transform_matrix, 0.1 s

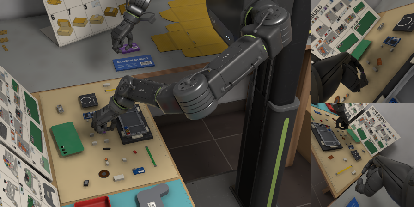R 389 -269 128, 0 0 -100, 93 36 0, 7, tips 15 25 91, 15 54 91, 6 36 62, -8 34 55, -18 33 50. L 541 46 33, 0 1 -100, -98 21 0, 0, tips 14 -30 90, 15 -47 92, 6 -36 59, -9 -34 52, -18 -34 47. Base. Camera 749 1248 1084, -24 -75 -61, -95 31 0
right matrix: -0.364 0.931 -0.002 0.389 0.931 0.364 0.004 -0.269 0.004 0.000 -1.000 0.128; gripper: 0.007; thumb: 0.015 0.025 0.091; index: 0.015 0.054 0.091; middle: 0.006 0.036 0.062; ring: -0.008 0.034 0.055; little: -0.018 0.033 0.050
left matrix: -0.214 -0.977 -0.002 0.541 -0.977 0.214 0.007 0.046 -0.007 0.004 -1.000 0.033; gripper: 0.000; thumb: 0.014 -0.030 0.090; index: 0.015 -0.047 0.092; middle: 0.006 -0.036 0.059; ring: -0.009 -0.034 0.052; little: -0.018 -0.034 0.047
base: 0.000 0.000 0.000

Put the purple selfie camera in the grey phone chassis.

right ring: -0.008 0.033 0.055; little: -0.018 0.032 0.049
left matrix: -0.394 -0.919 -0.008 0.527 -0.918 0.394 0.041 0.049 -0.034 0.023 -0.999 0.038; thumb: 0.014 -0.033 0.089; index: 0.015 -0.045 0.090; middle: 0.005 -0.036 0.059
